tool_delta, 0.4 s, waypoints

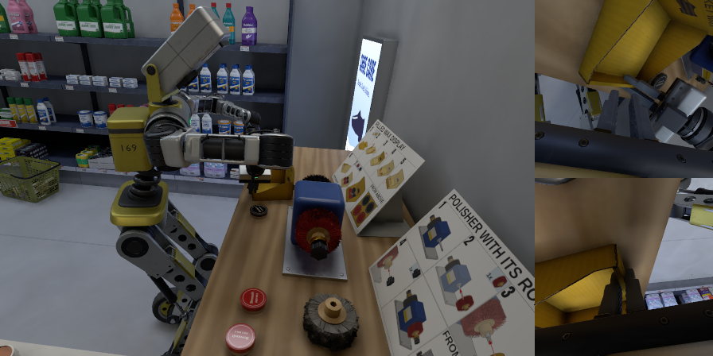R -33 578 1061, -8 91 42, -99 -3 -12, 7. L -36 516 1134, 7 74 -66, 34 -65 -69, 16. Base. Camera 600, 2 44 90, 100 -4 0

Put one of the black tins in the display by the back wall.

R501500500500501500568 L500500500500500500559 B500500500
